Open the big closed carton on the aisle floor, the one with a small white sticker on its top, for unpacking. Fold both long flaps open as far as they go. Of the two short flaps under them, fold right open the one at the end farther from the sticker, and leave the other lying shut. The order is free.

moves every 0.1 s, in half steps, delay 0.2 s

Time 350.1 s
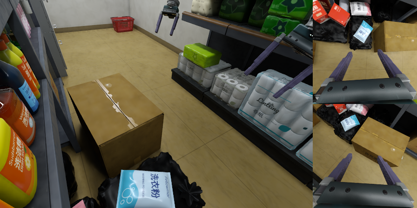C540 R513566479472578445411501546080e583506505 L572557337451587493439472574080e637462337

hold
R500502500 L500502500
R500508500e500508500 L500508500e500508500
R500516500e500516500 L500516500e500516500
R500524500e500526500 L500524500e500524500
R500532500e500534500 L500532500e500532500
R500540500e500542500 L500540500e500540500
R500548500e500546500 L500548500e500548500
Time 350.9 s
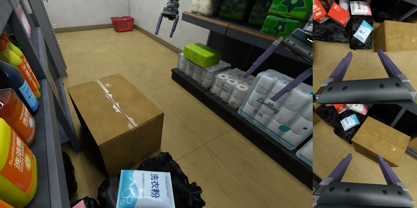C540 R513570479472578445411501546080e583510504 L572561337451587493439472574080e637467337

R500554500e498548499 L500554500e502556501
R500556500e498548499 L500556500e501558503
R500552500e498548499 L500552500e502554501
R500546500e500546500 L500546500e500548500
R500544500e500546500 L500544500e500544500
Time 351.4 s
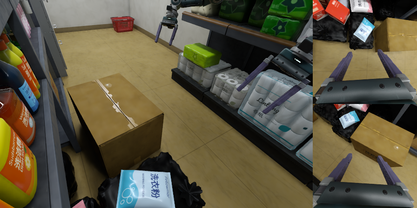C540 R513582479472578445411501546080e583522504 L572573337451587493439472574080e637480338

R500544500e500546500 L500544500e500546500
R500546500e500546500 L500546500e500546500
R500548500e500546500 L500548500e500548500
R500546500e500546500 L500546500e500546500
R500546500e500546500 L500546500e500548500
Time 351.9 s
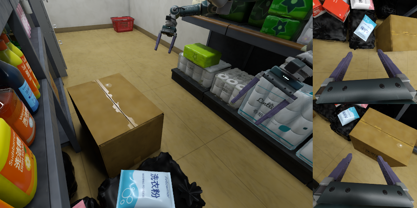C540 R513594479472578445411501546080e583533504 L572585337451587493439472574080e637491338

R500544500e500546500 L500546500e500544500
R500548500e500546500 L500548500e500548500
R500546500e500546500 L500546500e500546500
R500544500e500546500 L500544500e500544500
R500544500e500546500 L500544500e500544500
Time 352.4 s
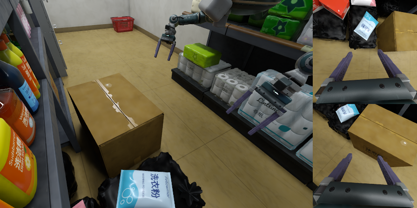C540 R513606479472578445411501546080e583545504 L572597337451587493439472574080e637503338

R500546500e500546500 L500544500e500544500
R500548500e500546500 L500546500e500548500
R500546500e500546500 L500544500e500544500
R500546500e500546500 L500546500e500546500
R500544500e500546500 L500546500e500546500
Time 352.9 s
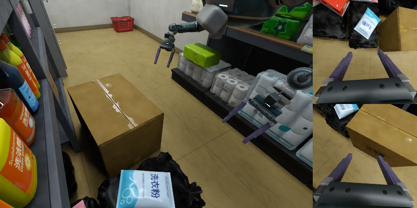C540 R513617479472578445411501546080e583556504 L572608337451587493439472574080e637514338

R500546500e500546500 L500548500e500548500
R499544502e500546500 L500546500e500546500
R500546500e500546500 L500546500e500546500
R500544500e500544500 L500544500e500542500
R500544500e500544500 L500544500e500542500
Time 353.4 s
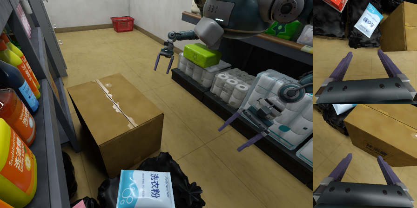C540 R513628479472578445411501546080e583568504 L572619337451587493439472574080e637526338

R500544500e500544500 L500544500e500544500
R500544500e500544500 L500544500e500544500
R500544500e500544500 L500542500e500542500
R500542500e500544500 L500540500e498540499
R500538500e501542503 L500536500e499536497
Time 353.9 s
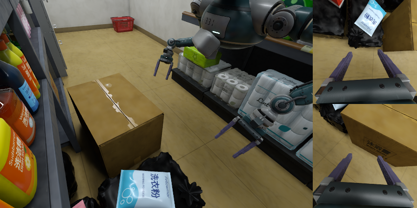C540 R513639479472578445411501546080e583579504 L572630337451587493439472574080e637537338

R500530500e503538503 L500530500e497528497
R500520500e501528503 L500522500e497520497
R500512500e502516501 L500514500
hold
hold
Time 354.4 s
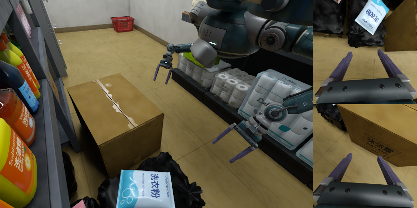C540 R513647479472578445411501546080e583587505 L572638337451587493439472574080e636543337

R500502500 L500502500
hold
hold
R486484491499502502460 L477498513497500501460
R469464479497502501460 L448498529497502503460
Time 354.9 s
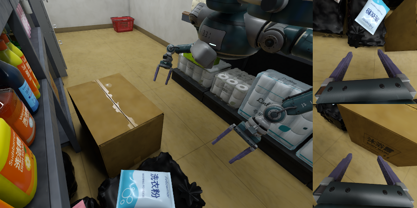C540 R513647479472578445411501546080e583587505 L572638337451587493439472574080e637543337

R451444469495504503460 L420496545494502506460
R439432462495504503460 L404494554491502508460
R434426459494506504460 L394494557491502508460
R431426455492506504460 L394494559491502508460
R429428453492506504460e434520497 L392496558489502507460
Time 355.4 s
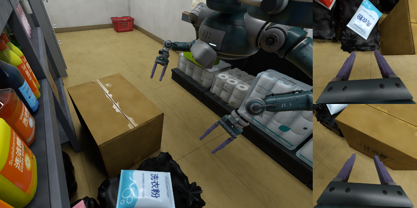C540 R502634472469576443413500549048e576589506 L554637347448584489441474577050e635565342

R427430452492506504461 L392496557489502509460
R426430452492508504500 L390498558489504509500
R426432452492510506500 L392500557488504511500
R424436451494510506500 L394502557488504511500
R424440451494510506500 L396506558488504511500
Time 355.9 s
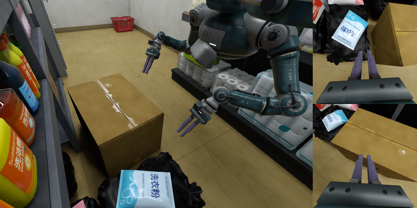C540 R484616460463572441416501554003e557593505 L526636361442579482445478581005e614588354

R422442450492512504500e413500469 L395510555485504512500
R420442450492514504500e418496462 L393514555482504515500
R418444449492516506500e420490456 L392524550480504516500
R416446448494516506500e425484454 L398534546479506518500
R416450448494518506500 L421540533479506518500
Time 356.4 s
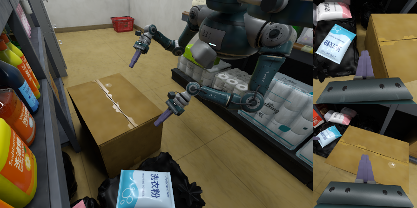C540 R464602447454567442422501563000e536592497 L500639374433569473450484585000e592594371

R420454450494518506500 L448538523482506515500
R436466457494516504500 L475530511488504511500
R454476468494512504500 L491520503494504506500
R475488481 L500512500
L502506501
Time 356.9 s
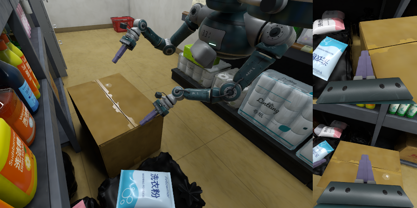C540 R447591436444562446431501573000e522587486 L487647380425557467455491589000e582592382

hold
hold
R500500500
L500502500
L497506501
L497510503
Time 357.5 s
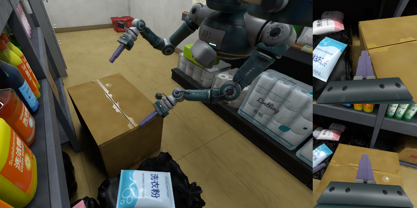C540 R445591435443561446432501573000e521586486 L487647380425557468455491589000e582592382

L496510505
L497510503501500498500
L497510501
L499510502
L499510502
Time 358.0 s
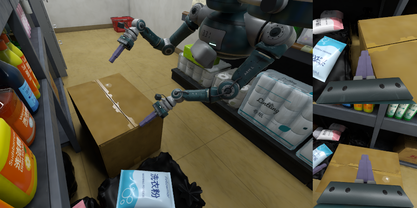C540 R445591435443561446432501573000e521586486 L487650380425558468455491589000e580592384

L499510502
L499510502
L497510501
L497510501
L500500500
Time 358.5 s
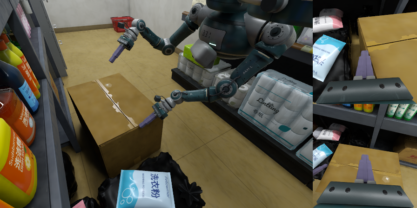C540 R445591435443561446432501573000e521586486 L486652381425558468455491589000e578591386

hold
hold
hold
hold
hold
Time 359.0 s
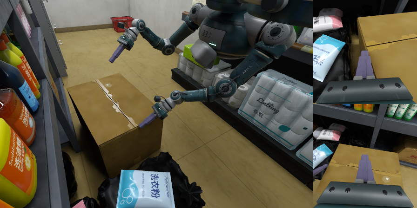C540 R445591435443561446432501573000e521586486 L486652381425558468455491589000e578591386

L496498507
L492498512
L489496513504498501500
L492492510507494504500
L495476509516492508500
L495458509522490510500
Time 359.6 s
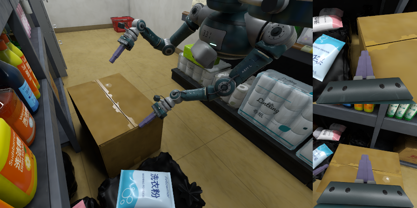C540 R446591435443561446432501573000e521586486 L486652382426558467453489588000e577590388

L498442512524496510500
L501436515522502510500
L504432518520510509500
L508434522516514508500
L504454520
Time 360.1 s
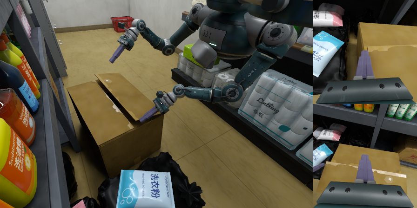C540 R446591435443561446432501573000e521586486 L488639382423559475452472583000e585594379

hold
L492492510
hold
L493494508503502503500
hold
hold
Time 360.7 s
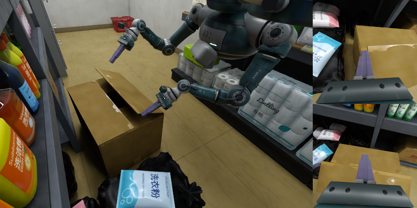C540 R446591435443561446432501573000e521586486 L489634384422559480455469584000e587594376

hold
L499500497499514502500
L503506486499528504500
L498526480497536501500
L489546482497536501500
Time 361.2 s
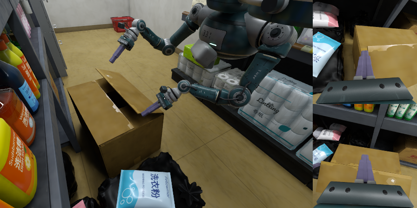C540 R445591435443561446432501573000e521586486 L489634383420558485461468586000e589593371

L483550501496536501500
L482542523496536501500
L481526544498536499500
L484506554498536499500
L499468548496536501500
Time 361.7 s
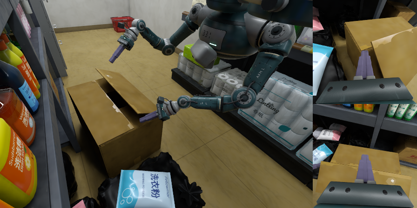C540 R445591435443561446432501573000e521586486 L486644384418557508489471595000e583587365

L516434546493538502500
L536418555493540502500
L553418562493540502500
L568426567495540503500
L578436569495540503500e517456455
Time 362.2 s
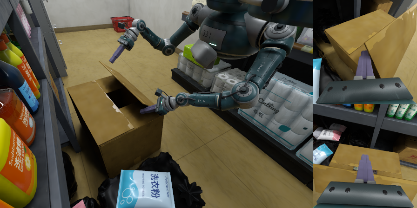C540 R445591435443561446432501573000e521586486 L490633395424557531520476595000e580575351

L584452571495538503500
L587468574494534504500
L590488577494524504500
L590506577494514504500
L585526573494508504500
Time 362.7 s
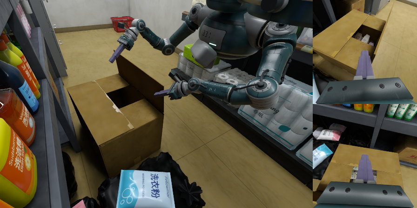C540 R445591435443561446432501573000e521586486 L509620412434557549548482586000e586570344

L581544567494508506500
L569566557492506506500
L558582547492504506500
L541598535491492503500
L526606522489480502500
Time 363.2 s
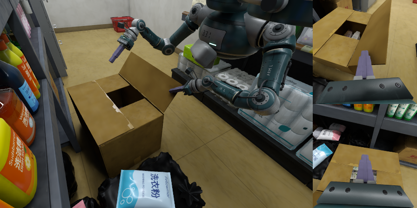C540 R445591435443562446432501573000e521586486 L528630428435558550555490583000e597585353

L506612506487470500500
L490610492485466499500
L474600478489462496500
L462586468493460496500
L452574461497460495500
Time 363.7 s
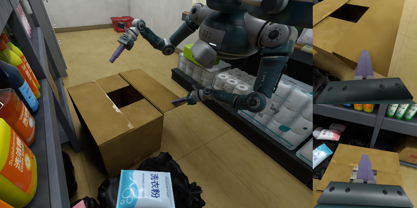C540 R446591435443562446432501573000e521586486 L531657431427561530537499593000e607598376

L449564457498462493500
L456548462498468493500
L464530469497476495500
L477516480499484496500
L486508487
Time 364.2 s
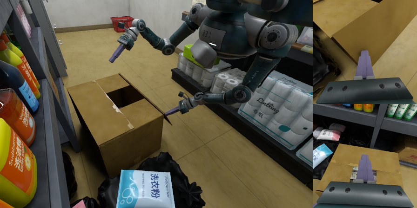C540 R445591435443561446432501573000e521586486 L520672422424565506507499600000e599599392

hold
L497502495
hold
hold
L501500498500498500500
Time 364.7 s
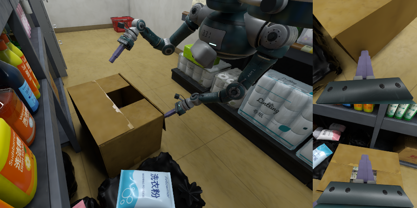C540 R445591435443561446432501573000e521586486 L517674420425566502502499600000e597599394

hold
L512496502500502500500
L535486508500510500500
L565478503499516502540
L588472490499520502540
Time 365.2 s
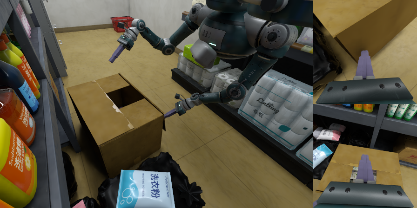C540 R445591435443561446432501573000e521586486 L520673421425566503504499600000e600599391

L598472472499520502540
L599476457500520500540
L594480445502516501540
L593482438501514503540e582460431
L588484435501514503540e577454441
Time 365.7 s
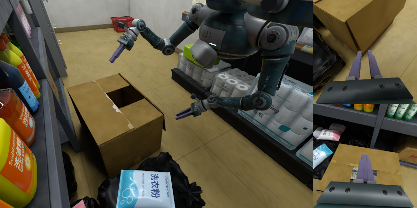C540 R445591435443561446432501573000e521586486 L543667413426566515519500598029e620596372

L586486432499512502540
L584488427500512500534
L583490424500510500500
L581492422500510500500e531438447
L581492422500508500500e505438436
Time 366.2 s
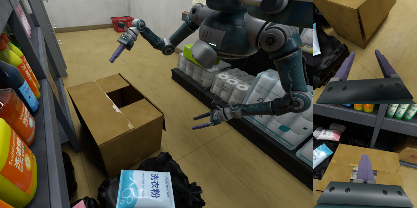C540 R445591435443561446432501573000e521586486 L564663396427565523529499596074e637583360

L570490429499508502500
L555492445502506501500
L535496465502504501500
L516498484
hold
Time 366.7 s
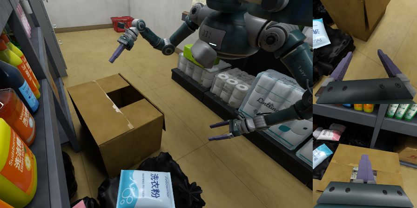C540 R445591435443561446432501573000e521586486 L580661381429565527535499594080e637572348

hold
hold
hold
R500502500
R500508500e500508500 Le503502497
R500514500e500514500 Le506502496
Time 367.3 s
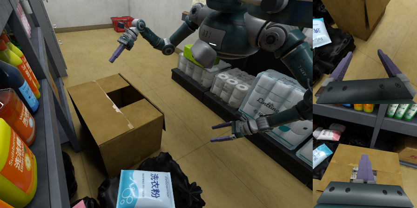C540 R445591435443561446432501573000e521586486 L581661380428564527535499594080e637571348

R500518500e498520499 Le507502492
R500520500e498522499 Le507502492
R500526500e500528500 L500498500e508504490
R500532500e500532500 Le508504488
R500536500e500538500 Le508506488
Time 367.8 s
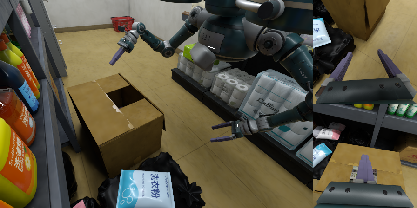C540 R445596435443561446432501573000e521591486 L581661380429565527535499594080e639572346

R500540500e500540500 Le508506488
R500542500e500542500 Le506506487
R500544500e500544500 Le503506486
R500546500e500546500 Le503506486
R500548500e502548501 Le500506487
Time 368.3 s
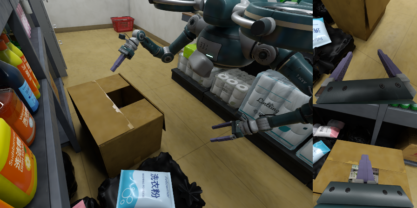C540 R445606435443561446432501573000e521601486 L581661380429565527535499594080e641574343

R500550500e502548501 Le500506487
R500548500e502546501 Le498504489
R500548500e502544501 Le497504491
R500546500e502544501 Le495504490
R500544500e500544500 Le494504492
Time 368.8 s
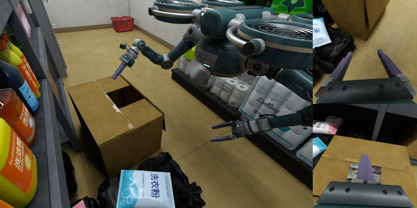C540 R445618435443561446432501573000e522613486 L581661380429565527535500594080e640575340

R500540500e498544499 Le492504491
R500536500e496542499 Le492502493
R500534500e496540499 Le491502495
R500530500e498534499 Le492502497
R500526500e500526500 L499502502e494502498
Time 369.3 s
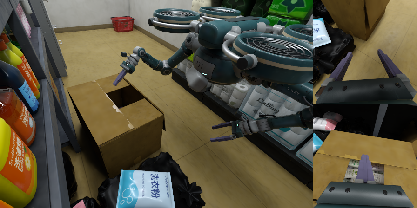C540 R445628435443561446432501573000e521623485 L581661380429565527535500594080e639575338

R500520500e500520500 Le496502499
R500516500e500516500
R500510500e500510500
hold
R500502500
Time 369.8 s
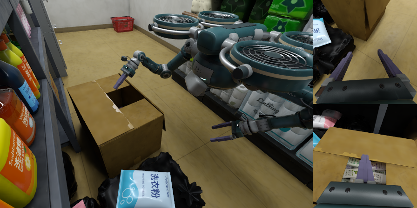C540 R445633435443561446432501573000e521628485 L581661380429564527535500594080e637575338

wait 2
R506526496498496499500
R510552489499490497500
R511582485497486497500
R510596482495484496500
R502606482495482496500
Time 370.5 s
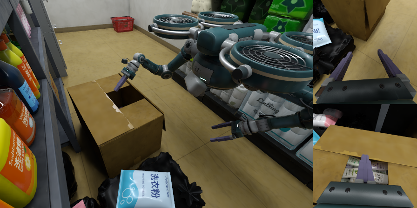C540 R446639434446562443429502570000e524630486 L581661380428564527535499594080e637575338

R492600478495480496500e499504483
R479582474495482496500
R470554469495484496500
R464528469499488497500
R465508471500494500500
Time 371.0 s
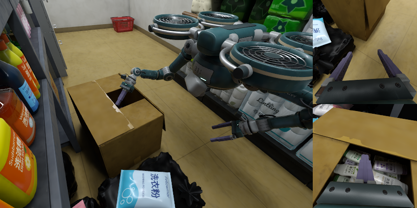C540 R445662428457560433419508559000e523630482 L581661380428564527535499594080e637575338

R479476480499500502500
R496444488497502503540
R508414484491504508540
R510396472488506511540
R503388453485508514540e506506481
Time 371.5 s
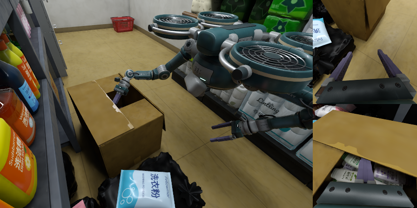C540 R440657423459558430417509556000e518627479 L581661380428564527535499594080e637575338

R496392435485508514540e498500463
R491400419482508515540e494494449
R491412408482508515540e495490441
R487424394480508516540
R482432391482508517540
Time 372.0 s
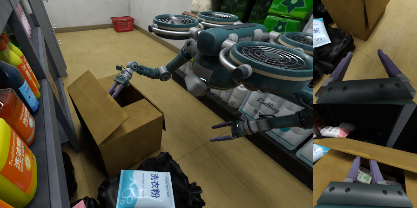C540 R440632410448544427420507560036e518626471 L581661381428564527535499594080e637576338

R476446390482508515500
R473458392485508514500
R471472391487506513500
R473482392490504509500
R476492408494502506500
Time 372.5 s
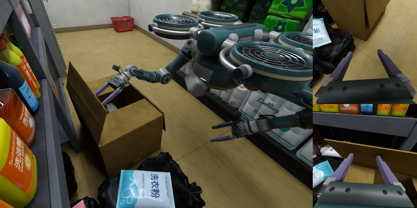C540 R434617383438526426424506565080e516618453 L581661381428564527535499594080e637576338

R483500425
R489504450
R493504472
R495504490
hold
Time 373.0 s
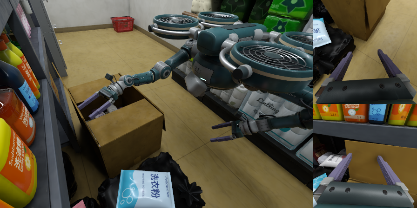C540 R430615364437520425425506566080e512599442 L581661380428564527535499594080e637576338

hold
hold
R497502508502498501460
R497502516503498499460
R496506530503494499460
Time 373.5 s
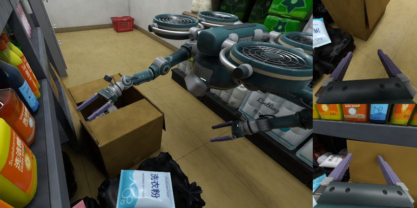C540 R430616363437521425425505565080e512597441 L581661380428564527535499594080e637576338

R499510548505492497500
R502520575509486497500
R505532597511480498460
R513544606511476498460
R519550606511476498460
